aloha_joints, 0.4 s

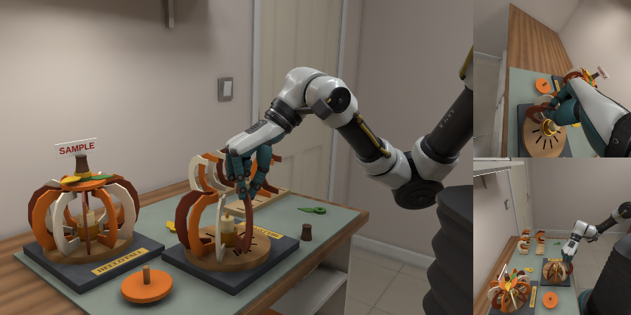R joints 3 32 137 35 -90 10, 411 -260 186, 8 2 -100, 96 28 8, 0, tips 15 36 125, 17 52 126, 6 44 66, -10 42 58, -22 41 53. Torso joints 449. Base. Camera 429 388 422, 0 -97 -25, -100 0 1
[0.057, 0.551, 2.389, 0.604, -1.576, 0.182, 0.00, 0.015, 0.036, 0.125, 0.017, 0.052, 0.126, 0.006, 0.044, 0.066, -0.010, 0.042, 0.058, -0.022, 0.041, 0.053, 0.449, 0.000, 0.000, 0.000]

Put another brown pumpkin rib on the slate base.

[0.066, 0.546, 2.378, 0.606, -1.582, 0.176, 0.00, 0.017, 0.046, 0.122, 0.017, 0.049, 0.124, 0.006, 0.044, 0.066, -0.010, 0.042, 0.058, -0.021, 0.041, 0.053, 0.449, 0.000, 0.000, 0.000]
